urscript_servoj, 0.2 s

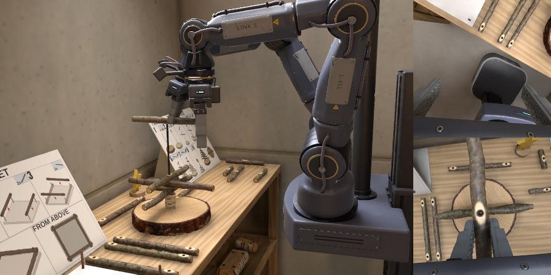R joints -34 37 10 76 -38 71 58, 517 31 332, 36 -4 -93, -10 -99 0, 20. L joints -4 -7 -8 102 -21 83 18, 331 330 342, 0 0 -100, 34 -94 0, 110. Torso joints 537. Base. Camera 29 1238 535, 30 -93 -20, -95 -30 -2
servoj([-0.5921, 0.6371, 0.1663, 1.3232, -0.6714, 1.2337, 1.0050]) # right
rq_move(208) # right
servoj([-0.0756, -0.1205, -0.1477, 1.7875, -0.3702, 1.4551, 0.3141]) # left
rq_move(0) # left
set_torso([0.537])
set_base([0.000, 0.000, 0.0000])

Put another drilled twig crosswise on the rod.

servoj([-0.5837, 0.6486, 0.1545, 1.3841, -0.6852, 1.1651, 1.0361]) # right
rq_move(254) # right
set_base([0.000, 0.000, 0.0004])
